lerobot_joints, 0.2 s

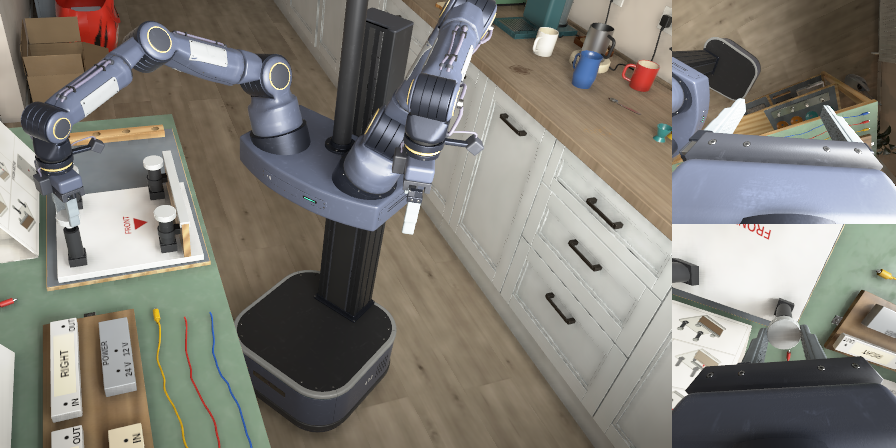R joints 6 62 21 41 -39 82 -161, 663 -220 1004, 0 0 -100, 13 99 0, 46. L joints 20 0 0 89 -19 84 101, 356 417 1196, 0 0 -100, 87 50 0, 110. Torso joints 583. Base. Camera 1200 806 1879, -65 -42 -63, -60 79 9
{"right_j1.pos": 5.8, "right_j2.pos": 62.3, "right_j3.pos": 21.3, "right_j4.pos": 41.4, "right_j5.pos": -39.1, "right_j6.pos": 82.0, "right_j7.pos": -160.8, "right_grip.pos": 41, "left_j1.pos": 20.0, "left_j2.pos": -0.3, "left_j3.pos": 0.3, "left_j4.pos": 89.4, "left_j5.pos": -18.7, "left_j6.pos": 84.1, "left_j7.pos": 101.0, "left_grip.pos": 100, "t1.pos": 582.8, "forward.pos": 0.0, "left.pos": 0.0, "turn_left.pos": 0.0}

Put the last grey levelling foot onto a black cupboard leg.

{"right_j1.pos": 5.9, "right_j2.pos": 62.5, "right_j3.pos": 21.2, "right_j4.pos": 41.5, "right_j5.pos": -39.1, "right_j6.pos": 81.7, "right_j7.pos": -160.8, "right_grip.pos": 32, "left_j1.pos": 20.0, "left_j2.pos": -0.3, "left_j3.pos": 0.3, "left_j4.pos": 89.4, "left_j5.pos": -18.7, "left_j6.pos": 84.1, "left_j7.pos": 101.0, "left_grip.pos": 100, "t1.pos": 582.8, "forward.pos": 0.0, "left.pos": 0.0, "turn_left.pos": 0.0}
